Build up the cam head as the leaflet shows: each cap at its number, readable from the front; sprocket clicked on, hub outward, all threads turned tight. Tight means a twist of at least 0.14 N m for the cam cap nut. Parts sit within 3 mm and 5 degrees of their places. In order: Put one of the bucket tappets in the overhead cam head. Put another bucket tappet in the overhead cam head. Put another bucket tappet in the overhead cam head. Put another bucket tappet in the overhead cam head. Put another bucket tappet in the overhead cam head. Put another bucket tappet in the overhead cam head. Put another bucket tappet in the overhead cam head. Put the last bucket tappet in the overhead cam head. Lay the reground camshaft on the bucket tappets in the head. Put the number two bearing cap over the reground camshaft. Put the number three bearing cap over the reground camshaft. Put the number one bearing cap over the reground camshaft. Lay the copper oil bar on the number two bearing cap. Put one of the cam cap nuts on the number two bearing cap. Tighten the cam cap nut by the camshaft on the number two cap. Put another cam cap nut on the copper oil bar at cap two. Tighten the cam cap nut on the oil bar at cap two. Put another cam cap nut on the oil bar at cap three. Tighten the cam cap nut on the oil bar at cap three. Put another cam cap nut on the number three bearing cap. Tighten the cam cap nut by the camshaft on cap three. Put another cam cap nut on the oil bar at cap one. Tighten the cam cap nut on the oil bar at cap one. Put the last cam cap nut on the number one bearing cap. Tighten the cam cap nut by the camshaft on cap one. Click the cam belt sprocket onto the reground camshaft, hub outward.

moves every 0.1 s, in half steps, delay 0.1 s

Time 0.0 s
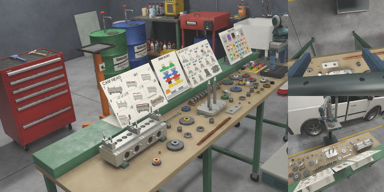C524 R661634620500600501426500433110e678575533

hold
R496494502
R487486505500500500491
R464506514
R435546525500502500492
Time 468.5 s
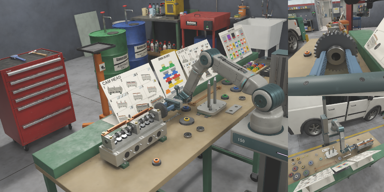C524 R507694637431500428428500569039e578621640

hold
R493498491
R488498485
R482498480
R486498482
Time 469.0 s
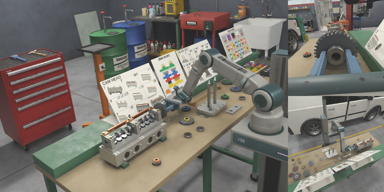C524 R505694635431500428428500569039e577621639

R489498487498498502500
hold
R491498489
R489498487
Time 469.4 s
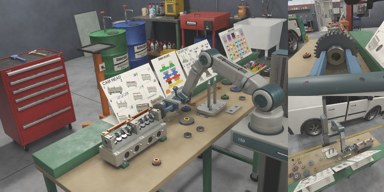C524 R505694634431500428428500569039e577621639

R491498489
R498498496
R508498505
R508498505
R508498505
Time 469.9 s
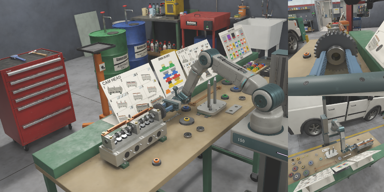C524 R505694634431500428428500569039e577621639

R508498505
hold
R508498505500500500518
R504498502
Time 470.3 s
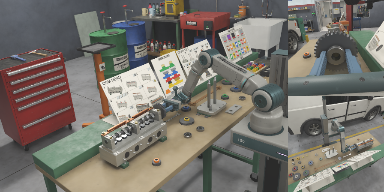C524 R505694635431500428428500569039e578621639

R500500498
hold
R496502496
hold
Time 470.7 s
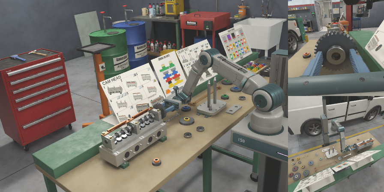C524 R505694635430500428428500570057e578621639

R498498496
hold
hold
R500500500
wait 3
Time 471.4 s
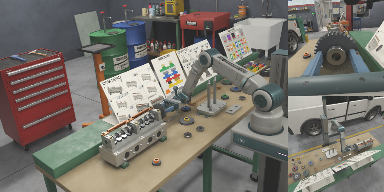C524 R505694634431500428428500569057e578621639

hold
R500500498
hold
R498500498
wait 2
R518496516
R535486532
R535448534
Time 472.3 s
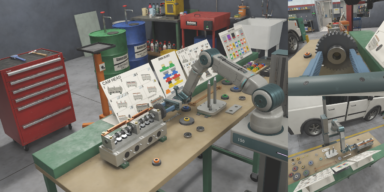C524 R508693637431500428428500569057e579620640

R520412520
R509410507
R506432505
R504464502
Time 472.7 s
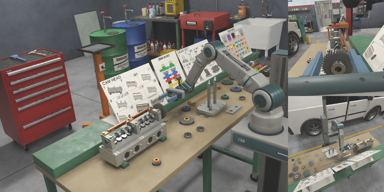C524 R511676640430500428428500570057e584609637

hold
hold
hold
hold
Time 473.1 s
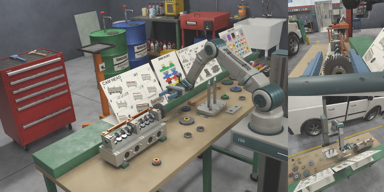C524 R511675640430500428428500570057e585608636

hold
hold
hold
hold
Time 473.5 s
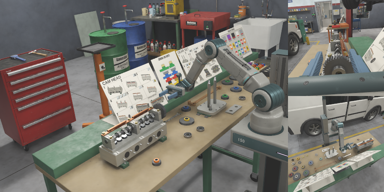C524 R511675640431500428428500569057e585608636

hold
hold
hold
hold
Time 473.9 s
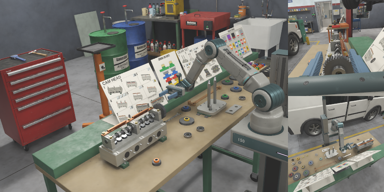C524 R511675640431500428428500569057e585608636

done
